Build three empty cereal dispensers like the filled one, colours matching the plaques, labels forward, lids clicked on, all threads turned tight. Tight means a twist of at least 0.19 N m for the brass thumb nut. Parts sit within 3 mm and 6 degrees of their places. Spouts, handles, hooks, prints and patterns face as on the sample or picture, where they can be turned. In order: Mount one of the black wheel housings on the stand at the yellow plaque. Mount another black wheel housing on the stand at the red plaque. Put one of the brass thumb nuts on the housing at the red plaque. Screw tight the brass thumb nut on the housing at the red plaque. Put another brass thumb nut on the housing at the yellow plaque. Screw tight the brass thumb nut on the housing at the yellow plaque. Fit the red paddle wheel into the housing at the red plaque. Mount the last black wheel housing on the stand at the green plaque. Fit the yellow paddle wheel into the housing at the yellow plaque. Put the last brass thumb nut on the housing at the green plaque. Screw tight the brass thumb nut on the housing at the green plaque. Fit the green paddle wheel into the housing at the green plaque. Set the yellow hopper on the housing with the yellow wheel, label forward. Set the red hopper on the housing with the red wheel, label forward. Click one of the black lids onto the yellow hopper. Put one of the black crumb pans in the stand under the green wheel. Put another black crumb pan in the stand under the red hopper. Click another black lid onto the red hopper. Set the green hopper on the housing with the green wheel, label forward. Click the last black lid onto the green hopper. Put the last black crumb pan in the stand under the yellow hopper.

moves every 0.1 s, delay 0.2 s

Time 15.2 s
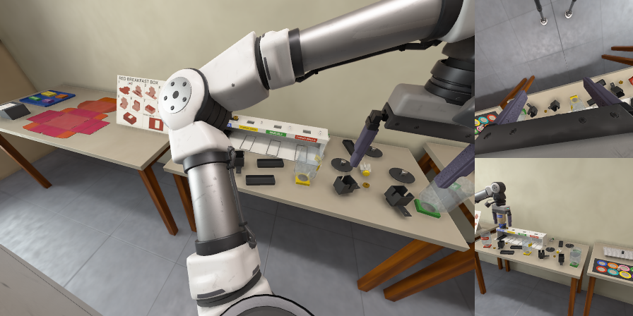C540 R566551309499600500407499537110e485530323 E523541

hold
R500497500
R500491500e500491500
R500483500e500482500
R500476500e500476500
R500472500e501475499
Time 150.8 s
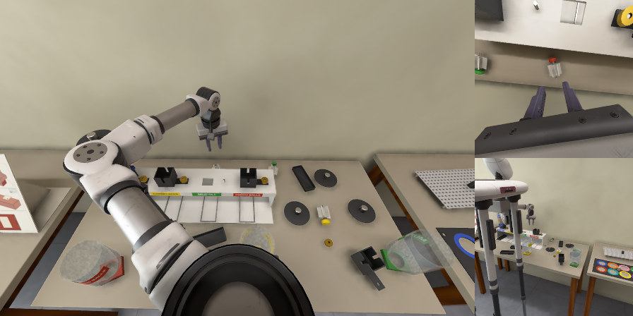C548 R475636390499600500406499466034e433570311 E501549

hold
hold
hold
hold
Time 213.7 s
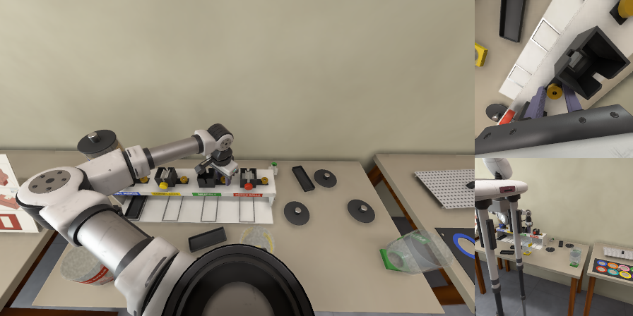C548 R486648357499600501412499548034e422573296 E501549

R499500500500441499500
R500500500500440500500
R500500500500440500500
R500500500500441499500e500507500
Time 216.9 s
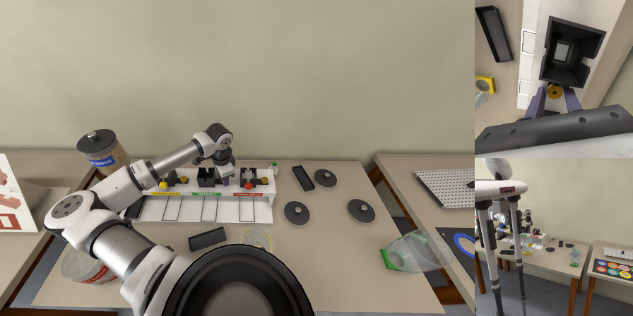C548 R486647357499600501456499590031e422589294 E501549

hold
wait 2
R501500499500523501500
R501500499500547501500
R501500499500559501500
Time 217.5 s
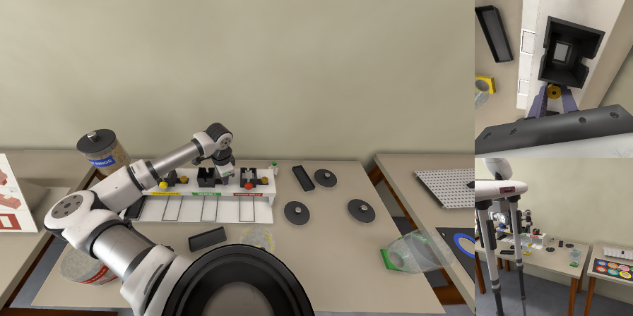C548 R486647357499600501458499591025e422589294 E501549

R501500499500560501500e499494500
R501500498500560501500
R501500498500561500500
R501500498499561501500
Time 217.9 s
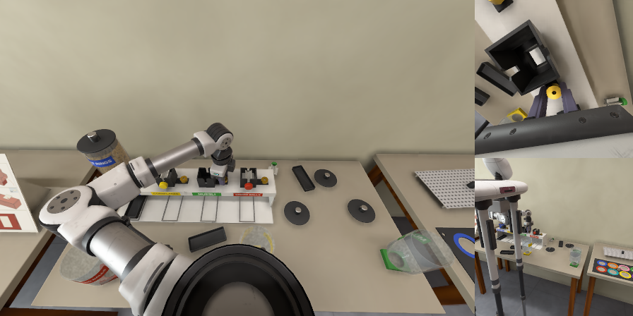C548 R486647357499600502545499589025e422586294 E501549

R500500498499561501500
R500500497499560501500
R500500497500560501500e500496500
R500500497500560501500
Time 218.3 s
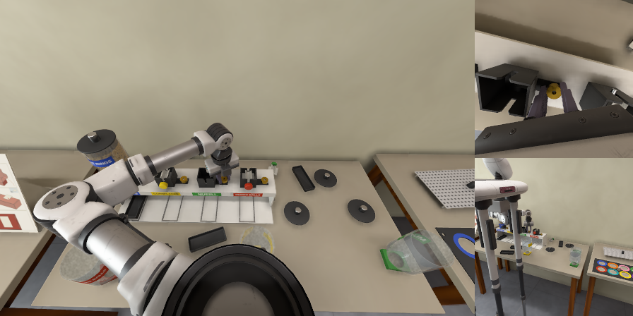C548 R486647357499600501597500526025e422582295 E501549

R499500497500561501500
R499500497500561502500
R499500497500560502500
R499500497500560502500e500494501
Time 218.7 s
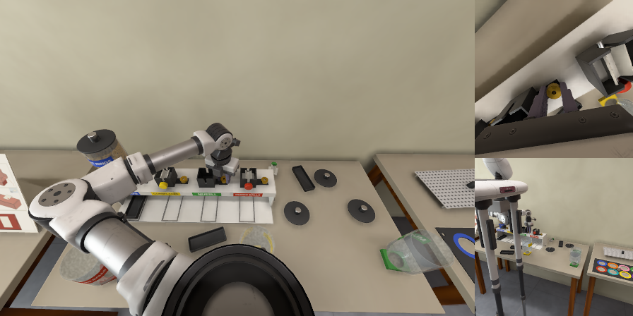C548 R487647357500600501589500454025e421581295 E501549

R498500497500560502500
R498500498500560502500
R498500498501560502500
R498500498501560502500
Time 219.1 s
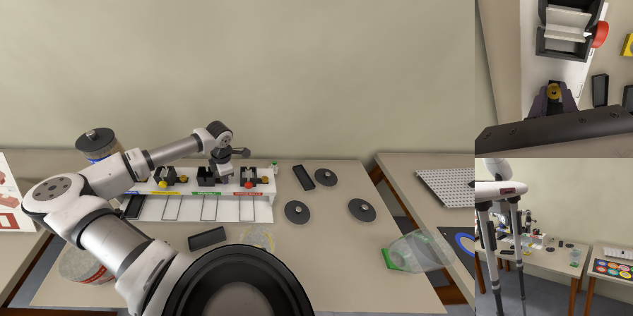C548 R487646357500600501516501401025e422576295 E501549

R498500498501561501500
R498500499500561501500
R498500499500560501500
R498500499501560501500
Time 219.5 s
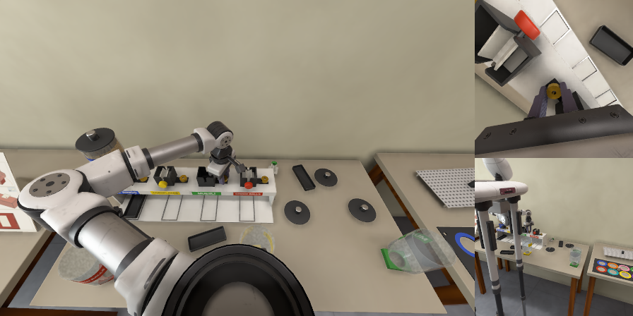C548 R487646357500600501445500416025e422574296 E501549

R498500499501560501500
R499500499501560501500e501498501
R499500499501560501500
R499500499501560501500
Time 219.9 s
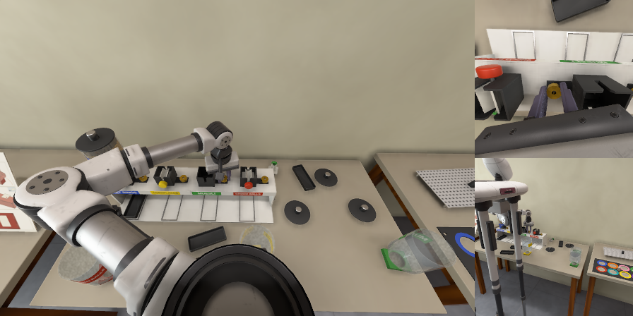C548 R487646357500600501401500484025e422572296 E501549

R499500499501556501510
R499500499500537501509
R500500499501516501500
hold
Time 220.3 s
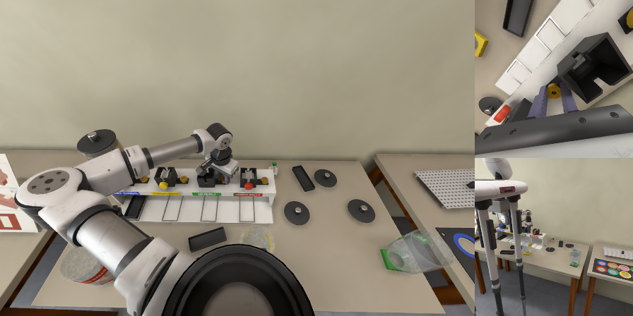C548 R486647357500600500419500559025e422572296 E501549

hold
hold
hold
hold
hold
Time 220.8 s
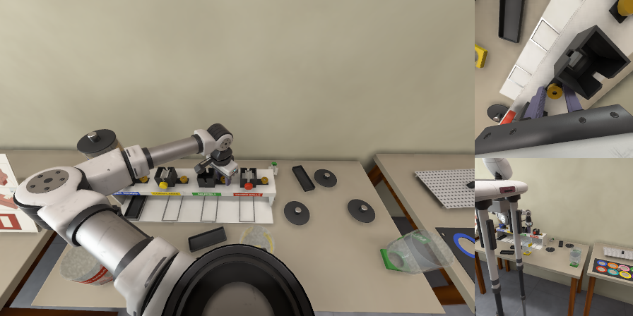C548 R486647357499600501423499564034e422572296 E501549

R500500500499477500500e499504499
R500500500499453500500
R500500500500441500500
R500499501500441500500e498503499
R500500500500441499500
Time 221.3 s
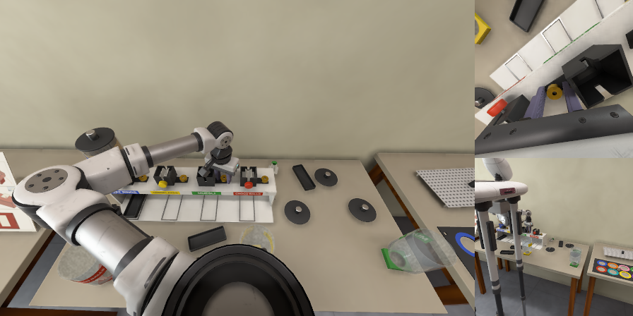C548 R486645357499600501404499528034e422571296 E501549

R500500500500440499500
R499502500500440500500
R500500500500441500500
R500500500500441499500e499507499
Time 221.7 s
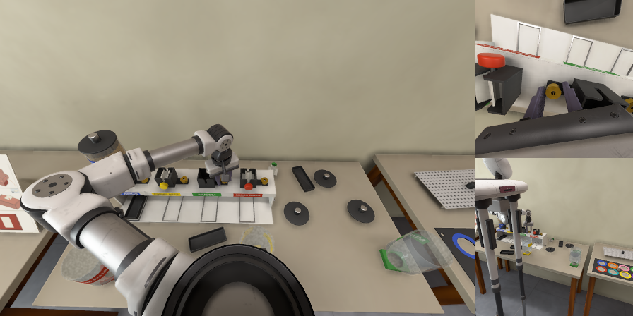C548 R486648357499600501421500439034e422575296 E501549

R500499500500441499500
R500500500500440499500
R500499500500440499500
R500500500500440499500
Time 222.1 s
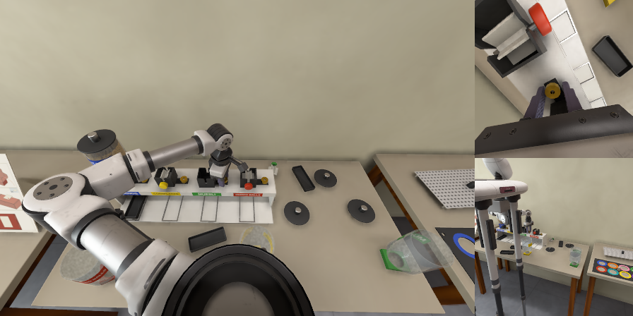C548 R486647357499600501492501400034e422577296 E501549

R500500500500441500500e500506500
R500500500500441500500
R501500500500441499500
R500500500500440499500
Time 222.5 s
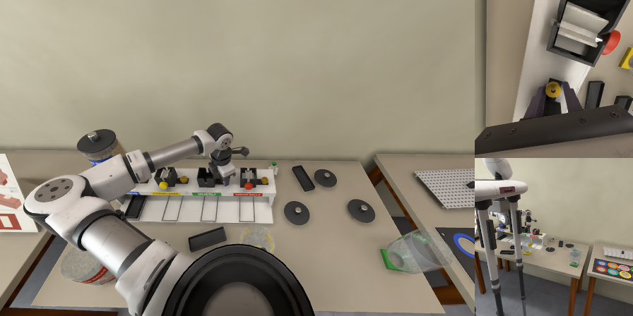C548 R486647357499600501569502427034e422578295 E501549

R500500500500440499500e500508499
R500500500500441500500
R500500500500441500500
R500500500500441499500
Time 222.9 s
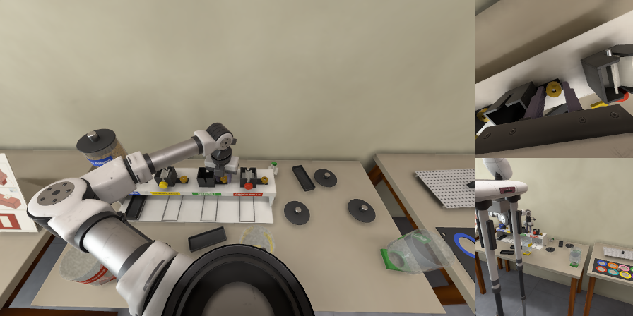C548 R486647357499600501600501492034e421580295 E501549

R500500500500440499500e500510498
R500500500500440499500
R500500500500440500500
R500500500500441500500
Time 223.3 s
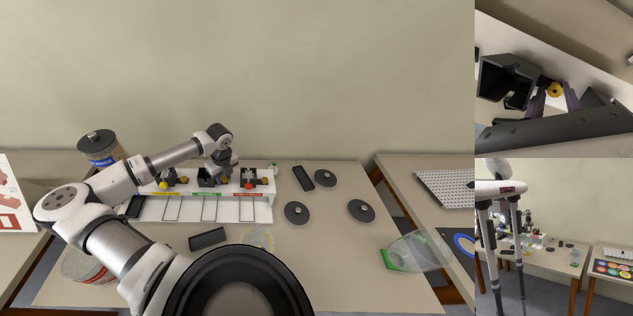C548 R486647357499600501565500576034e421585294 E501549

R500500500500441499500
R500500500500441499500
R500500500500444499500e502511500
R500500500499464500500
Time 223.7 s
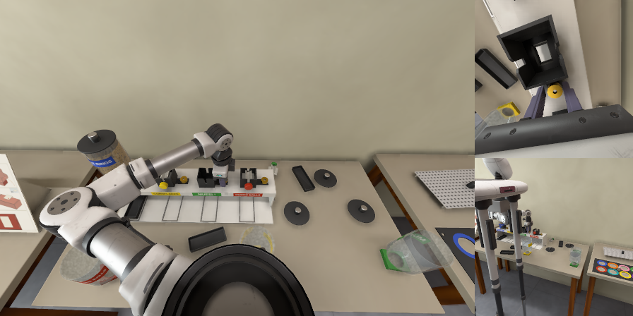C548 R486647357499600501497499600034e422587294 E501549

R500501500499485500500
hold
R500500500500500500483
hold
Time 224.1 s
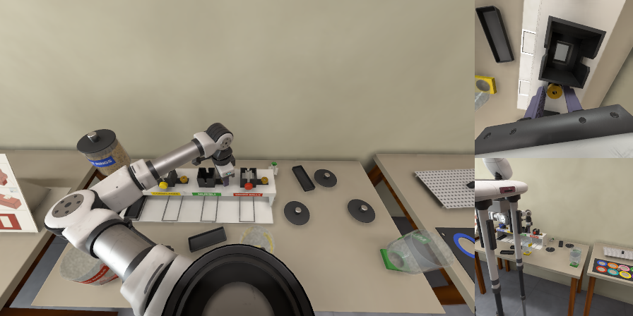C548 R486647357499600500456499590034e422589294 E501549

hold
hold
hold
hold
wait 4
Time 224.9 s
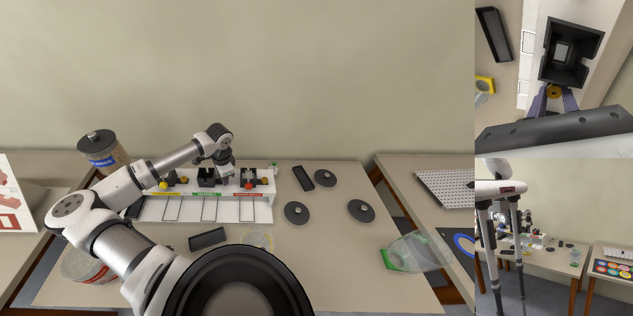C548 R486647357499600501456499590027e422589294 E501549

R501500499500523500500
R501500499500547500500
R501500499500559500500
R501500499500560501500
R501500498500560501500e499494500
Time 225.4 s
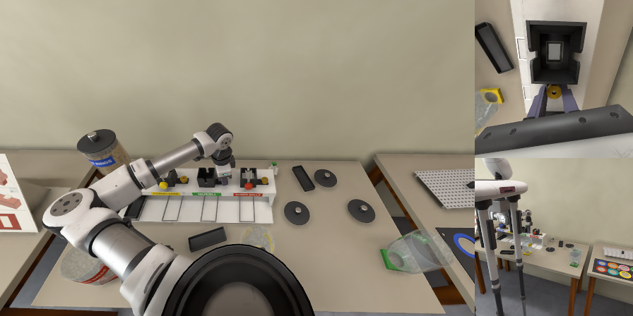C548 R486647357499600501485499599027e422588294 E501549

R501500498500561501500
R501500498500561500500
R501500497500560500500
R500500497500560501500
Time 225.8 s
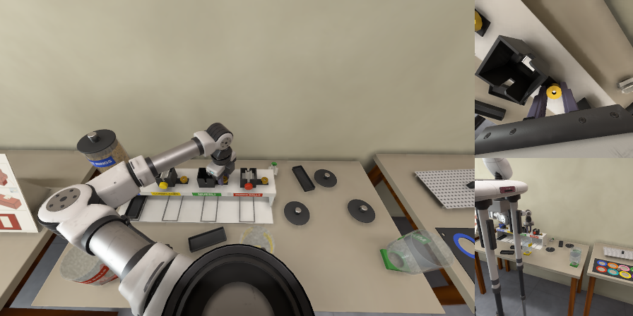C548 R486647357499600501563500578027e422585295 E501549

R500500497500560501500
R500500497500560501500e499496499
R500500497500560501500
R499500497500561501500
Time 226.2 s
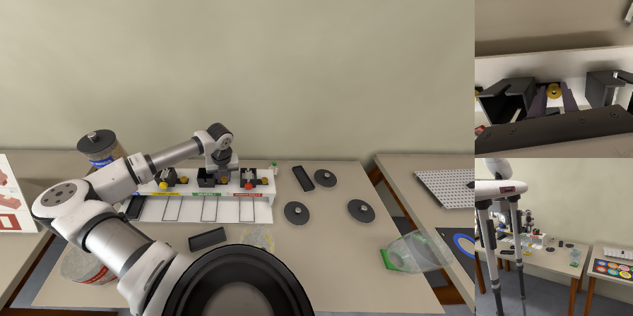C548 R486647358499600501600501505027e422581295 E501549

R499500497500561502500
R498500497500560502500
R498500497500560502500e500493501
R498500497500560502500
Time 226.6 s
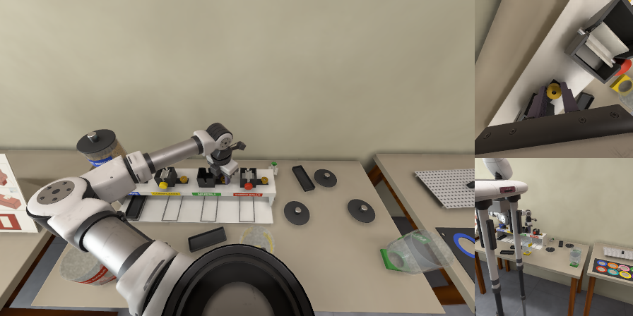C548 R487647357500600501570501429027e421579295 E501549

R498500498501560502500
R498500498501560502500
R498500498501560502500e499497500
R498499499501560502500
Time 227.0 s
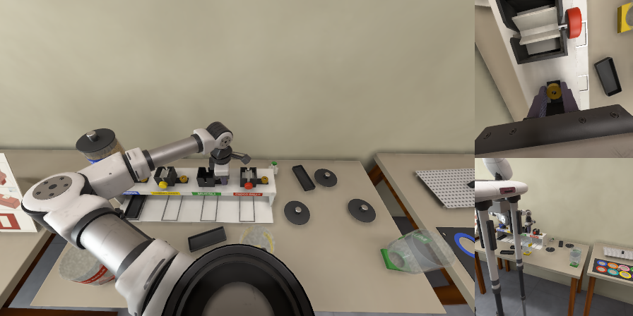C548 R487647357500600500484500401027e422575296 E501549

R498499499501560501500
R498499499501560501500
R498499500501560501500
R498499500501560501500e499497498
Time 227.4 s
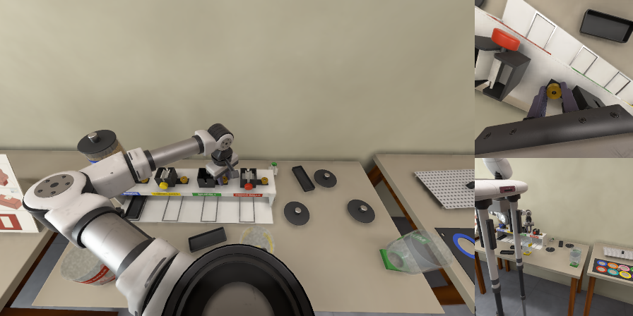C548 R487648357500600500416500446027e422575296 E501549

R499499500501560501500
R499499500501560501500
R499499500501556501510
R500499500501536501507
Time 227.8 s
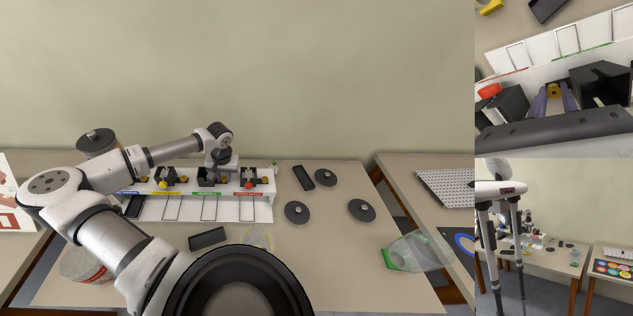C548 R486646357499600500404499526027e422571296 E501549

R500499500501515501500
hold
R500500500500500500500
hold
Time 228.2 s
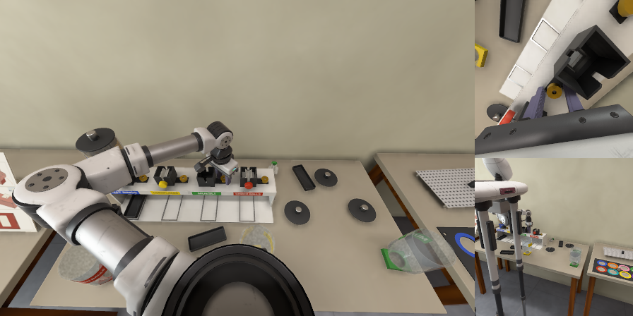C548 R486646357499600501423499564037e422571296 E501549

hold
hold
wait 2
R499500500500477500500
R499500500500453500500
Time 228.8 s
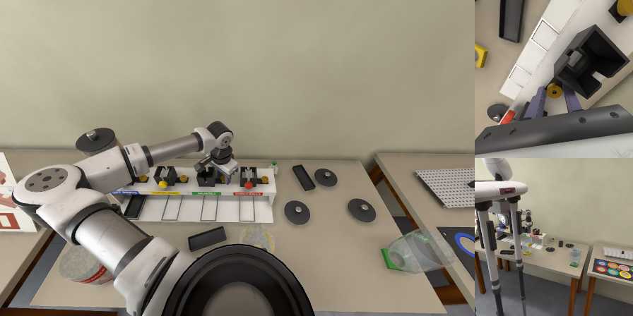C548 R486646357499600501423499564034e422571296 E501549

R500500500500441500500
R500500500500441499500
R500500500500441499500e500504500
R500500500500440499500
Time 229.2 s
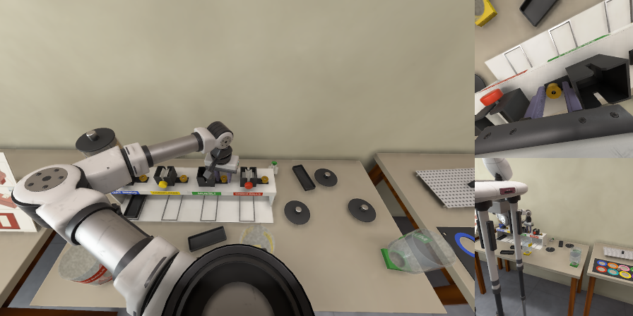C548 R486646357499600501400499497034e422571296 E501549

R500500500500440500500
R500501499500441499500
R500500500500441499500
R500500500500440499500
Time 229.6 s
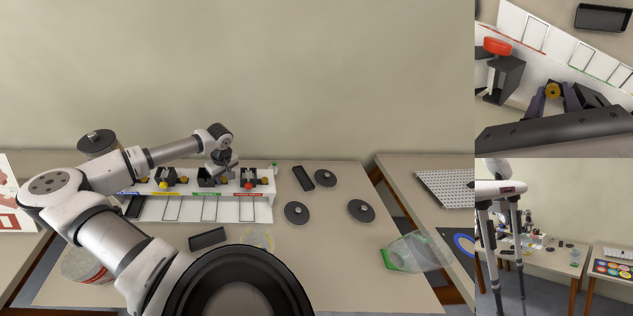C548 R486647357499600501428500431034e422573296 E501549

R500500500500440500500
R501500500500441500500e499505499
R500500500500441499500
R500500500500440499500
